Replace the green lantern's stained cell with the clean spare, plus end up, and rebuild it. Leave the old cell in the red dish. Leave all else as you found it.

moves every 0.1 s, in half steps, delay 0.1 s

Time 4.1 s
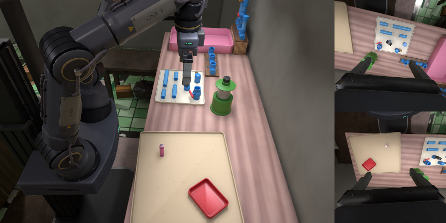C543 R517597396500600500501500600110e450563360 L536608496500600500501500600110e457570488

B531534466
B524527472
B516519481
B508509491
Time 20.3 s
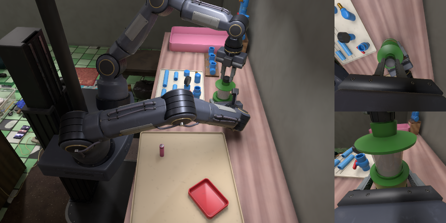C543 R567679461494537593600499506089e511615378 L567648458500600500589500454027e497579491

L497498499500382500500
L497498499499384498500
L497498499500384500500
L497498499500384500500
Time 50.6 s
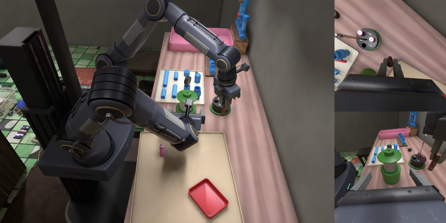C543 R523661423510537592599500489110e474577347 L564662430516599507541500409016e496578472

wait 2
R499500503
L497498502
R499498503
hold
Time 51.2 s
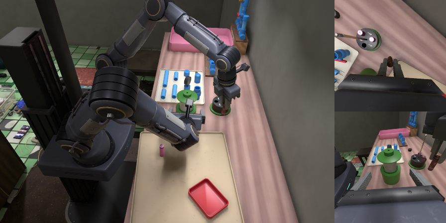C543 R523661424510537592599500489110e475577347 L564662431516599507541500409016e496577472

hold
B500499500
B498492500
B496482500
B494471500
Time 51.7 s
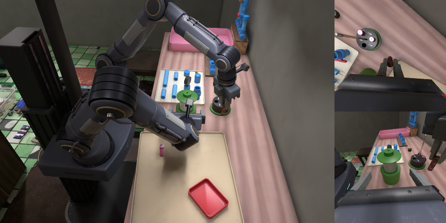C543 R523661423510537592599500489110e474577346 L564662430516599507541500409016e496577471

B492462500
B490452500
L499498498 B489445500
B488438500
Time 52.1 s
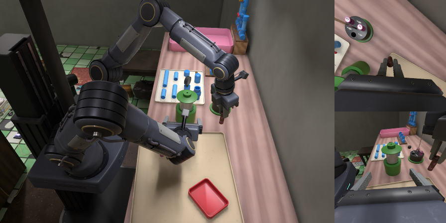C543 R518661409510537592599500489110e470577332 L559662415516599507541500409016e491577457

B487435500
B486431500
B486432500
B485432500
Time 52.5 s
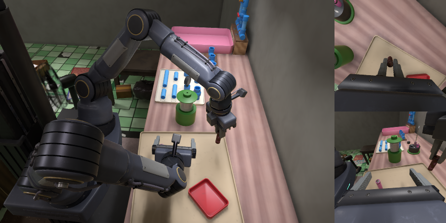C543 R510661382510537592599500489110e461577305 L551662389516599507541500409016e483577431

B486433500
B487438500
B489443500
B490453500
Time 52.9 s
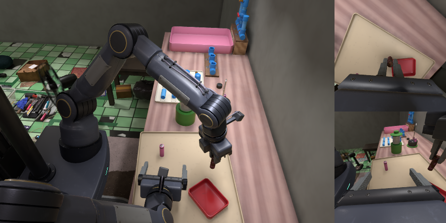C543 R501661355510537592599500489110e453577278 L542662362516599507541500409016e474577404

B492460500
B494470500
B496480500
B498491500
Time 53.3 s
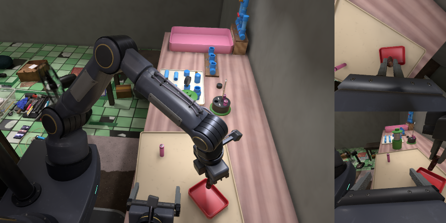C543 R496661339510537592599500489110e448577262 L537662345516598507541500409016e469578387

hold
hold
hold
hold
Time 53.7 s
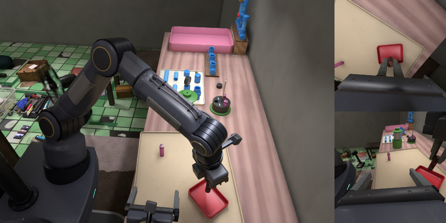C543 R495661337510537592599500489110e447577260 L536662344516599507541500409016e468578385

hold
hold
L498506501
L498516501
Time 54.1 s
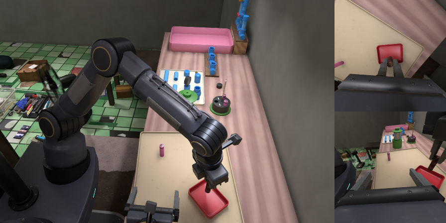C543 R495661337510537592599500489110e447577260 L536662343516599507541500409016e468578385

L498532501
L498544501
L498548501
L498546501
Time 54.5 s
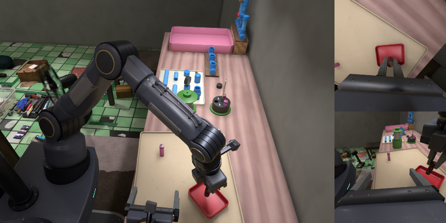C543 R495661337510537592599500489110e447577260 L536669343516599507541500409016e470579384

L498534501
L498526501
L498516501
L498506501
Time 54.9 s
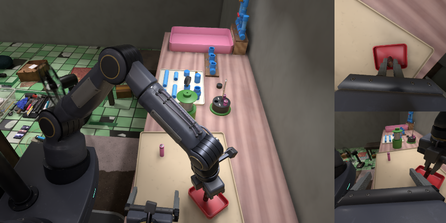C543 R495661337510537592599500489110e447577260 L536677344516599507541500409016e473582383

L498502501
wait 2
L498500501500500500524
L498498501
hold
L498496501
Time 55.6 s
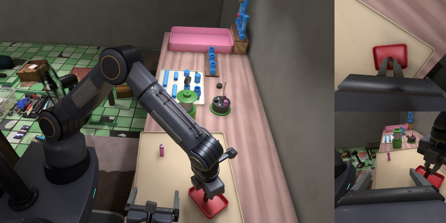C543 R495661337510537592599500489110e447577260 L536677344516599507541500409016e473582383

hold
hold
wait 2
L498488501
L495474503
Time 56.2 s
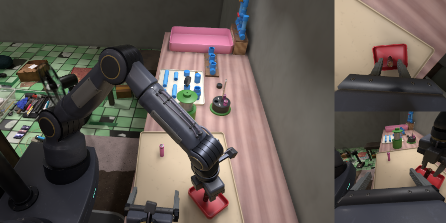C543 R495661337510537592599500489110e447577260 L536676344516599507541500409040e473582383

L485458514
L474452529
L458458549
L444470567
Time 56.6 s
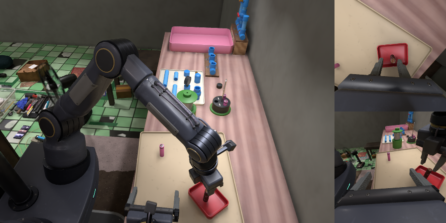C543 R495661337510537592599500489110e447577260 L534669346516598507541500409040e469578387

L432484582
L426492588
L427498586
L426498588
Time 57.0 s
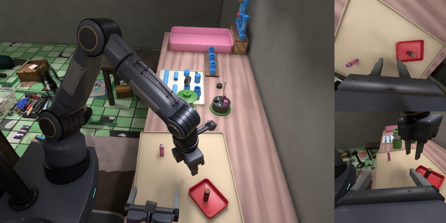C543 R495661337510537592599500489110e447577260 L521665362516598507541500409040e456569399

L426498588
L430500583
L437504576
L448508563
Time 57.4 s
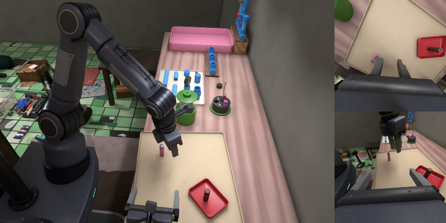C543 R495661337510537592599500489110e447577260 L506665380516598507541500409040e441564411

L464510540
L477510524
L489506512
hold
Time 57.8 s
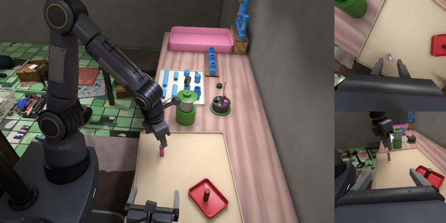C543 R495661337510537592599500489110e447577260 L498667389516599507541500409040e433563415

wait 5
L499498498
hold
hold
hold
L500506500
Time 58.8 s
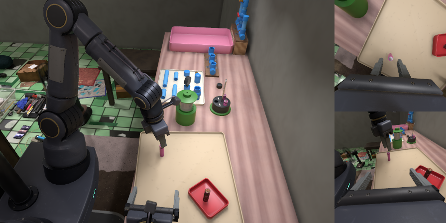C543 R495661337510537592599500489110e447577260 L498668390516599507541500409040e433563415

L502514499
L504526500
L503532501
L502532499
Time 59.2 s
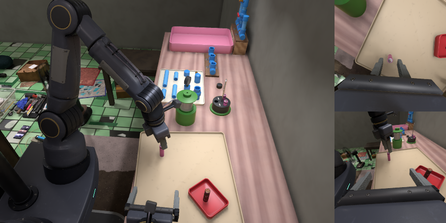C543 R495661337510537592599500489110e447577260 L499672390516599507541500409040e436564414

L499528498
L497522499
L498514501
hold
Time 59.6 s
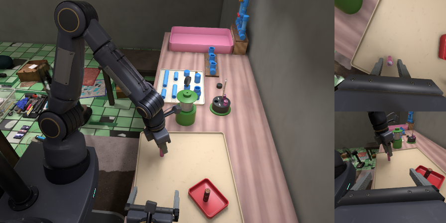C543 R495661337510537592599500489110e447577260 L499677389516599507541500409040e441565413

hold
hold
L498498501500500500472
hold
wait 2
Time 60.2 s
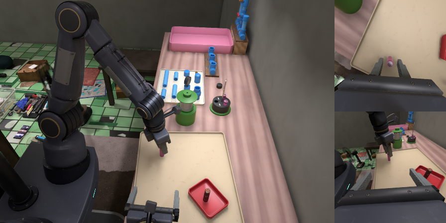C543 R495661337510537592599500489110e447577260 L499678390515599507541500409036e441565413

hold
hold
hold
L497500499499500498494
hold
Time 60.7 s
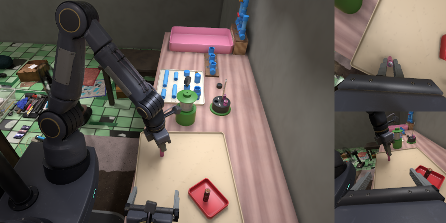C543 R495661337510537592599500489110e447577260 L499678390516599507541500409016e441565413

L497500502500500500500
hold
hold
L497486499
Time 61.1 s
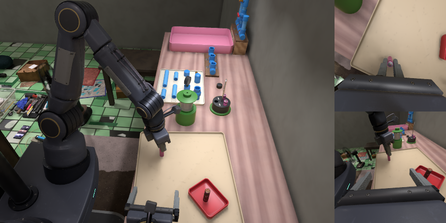C543 R495661337510537592599500489110e447577260 L499678390516599507541499409016e441565413

L497470499
L500444500
L498424501
L497408499
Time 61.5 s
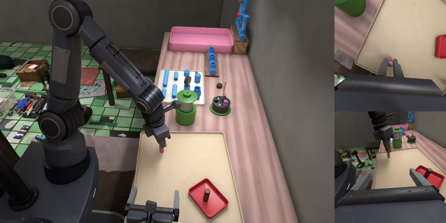C543 R495661337510537592599500489110e447577260 L499670390516598507541500409016e437564414

L499402498
L499396498
L498398501
L498406501
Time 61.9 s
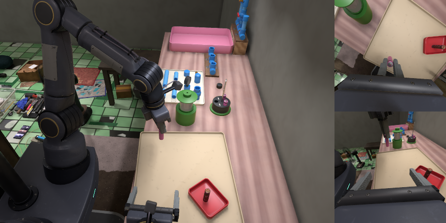C543 R495661337510537592599500489110e447577260 L499650390516598507541500409016e425562418

L499416498
L499438498
L498460501
L498480501
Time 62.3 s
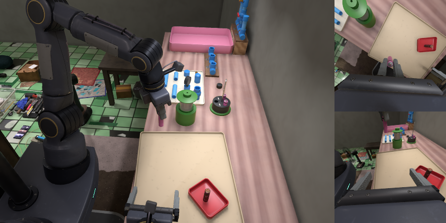C543 R495661337510537592599500489110e447577260 L499634390516599507541500409016e420562419

hold
hold
hold
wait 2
B501505500
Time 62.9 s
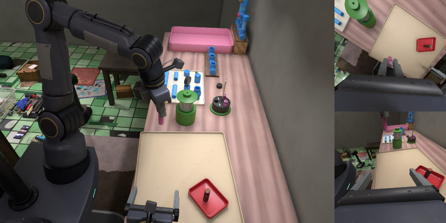C543 R495661337510537592599500489110e447577260 L499633390516599507541500409016e420562419

B503514500
B506526500
B508536499
B510546499
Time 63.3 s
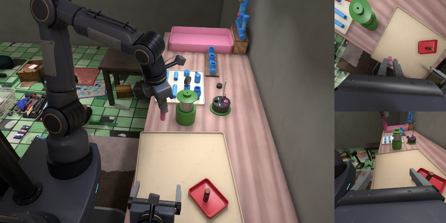C543 R497661343510537592599500489110e449577265 L501633396516598507541500409016e422562424

B511553499
B512559500
B513565500
B514567499
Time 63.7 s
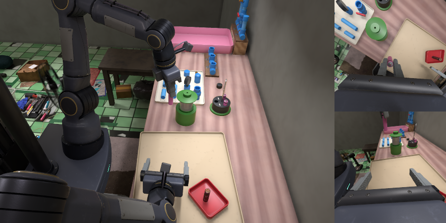C543 R504661365510537592599500489110e455577285 L509633418516599507541500409016e429562445

B515569499
B515569499
B514567500
B513563499
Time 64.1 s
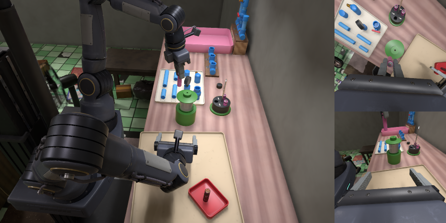C543 R514661393511537592599500489110e464577312 L518633446516599507541500409016e438562472

B512557499
B511550500
B509543500
B507533500
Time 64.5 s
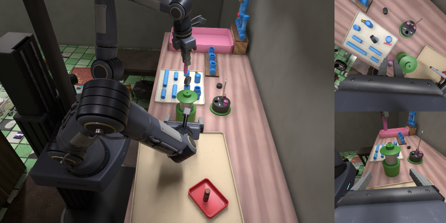C543 R521661415511537592599500489110e472577336 L525633468516599507541500409016e446562496

B505522500
L496496493502500499500 B503512500
hold
hold
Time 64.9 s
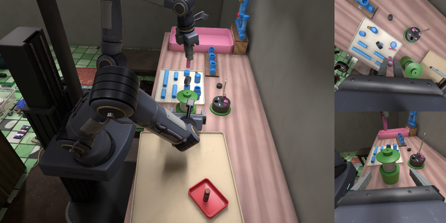C543 R524661423511537592599500489110e475577346 L528633476516599507541500409016e449562506

hold
hold
hold
hold
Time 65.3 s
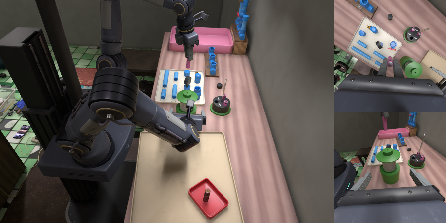C543 R524661423511537592599500488110e475577346 L528633476516598507541500409016e449562505

R497500499 L499500498
R497508499 L507508493
R496520498 L521520484
R497536499 L540540469
R496546500 L554554458
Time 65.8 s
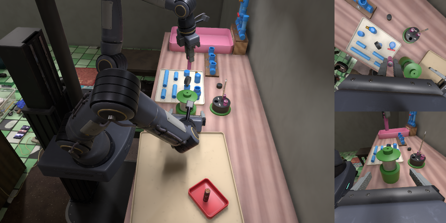C543 R523663422511537592599500488110e476578345 L530635474516598507541500409016e452562504

R495550503 L564566452
R496546505 L566566450
R497534507 L567566452
R498520504 L561560458
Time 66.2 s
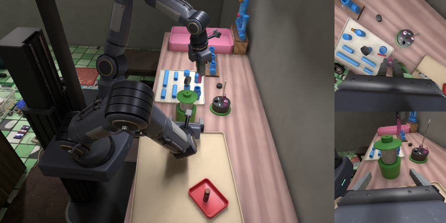C543 R523672423511537592599500488110e483584344 L543648465515599507541501409016e469564497

R497510502 L555556467
R498502501 L550548477
L541538490
L533530500
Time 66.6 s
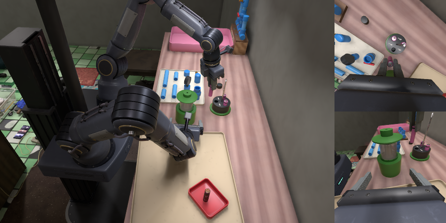C543 R523676424511537592599500488110e486586344 L555660457516599507541500409016e484569490

L522520505
L513512506
hold
L501500502
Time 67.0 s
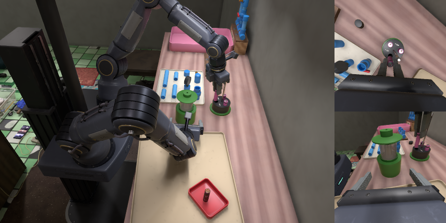C543 R523675424511537592599500488110e485586344 L560665458516598507541500409016e490572489

hold
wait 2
L500500500
L501502502
L503506501
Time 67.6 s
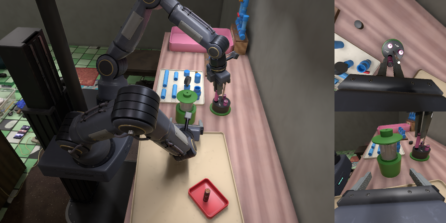C543 R523675424511537592599500488110e485586344 L561665458516598507541500409016e490573489

L501510502
L500516500
L498522501
L498526501
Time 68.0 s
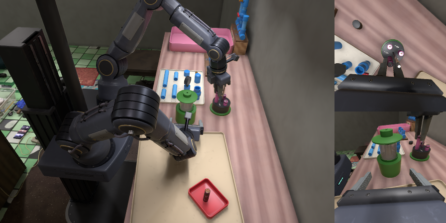C543 R523675424511537592599500488110e485586344 L562668458516598507541500409016e492574488

L498530501
L498530501
L497528499
L497520499
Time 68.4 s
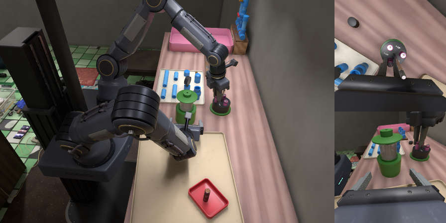C543 R523675424511537592599500488110e485586344 L562675458516598507541500409016e494575487

L497514499
hold
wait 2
L498500501500498500520
L498498501
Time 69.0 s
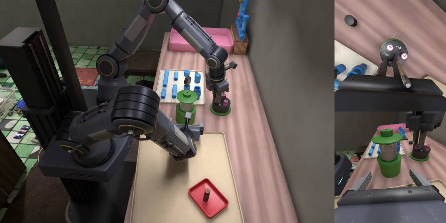C543 R523675424511537592599500488110e485586344 L562677458516598507541500409016e495576487

L498498501500500500500
hold
hold
hold
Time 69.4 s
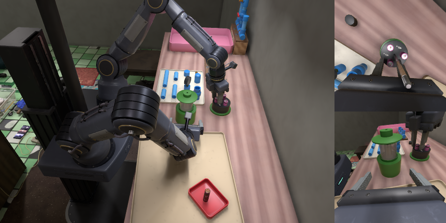C543 R523675424511537592599500488110e485586344 L562677458516598507541500409036e495576487

hold
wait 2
L497488499500500500508
L493476497
L488460496
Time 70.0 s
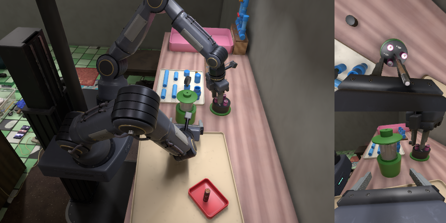C543 R523675424511537592599500488110e485586344 L562675458516598507541500409036e495576487

L483448496500496500500
L476440504500486500500
L468442513498472501500
L460456531498448504500
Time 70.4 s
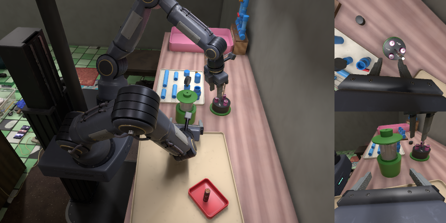C543 R523675424511537592599500488110e485586344 L558665458516598508547500412044e489572488

L458474546496426505500
L467494555496412505500
L480508561495406503500
L498518563493402504500
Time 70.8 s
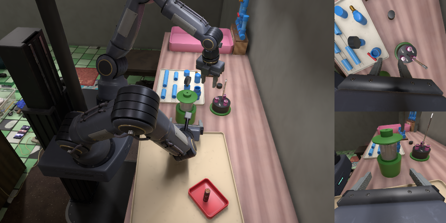C543 R523675424511537592599500488110e485586344 L551661468507599511586500449044e482568491

L516520561492402503500
L529522560493400500500
L538522559494402499500e540522488
L545524559493400497500
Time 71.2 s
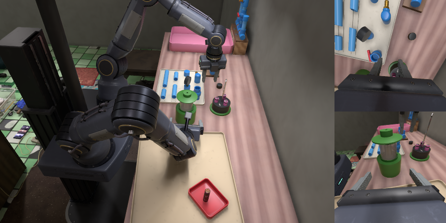C543 R523675424511537592599500488110e485586344 L555665480499600508599500517044e486570491

L550524556495402496500
L551524557495402496500
L553526556497402495500
L547532551496414493500
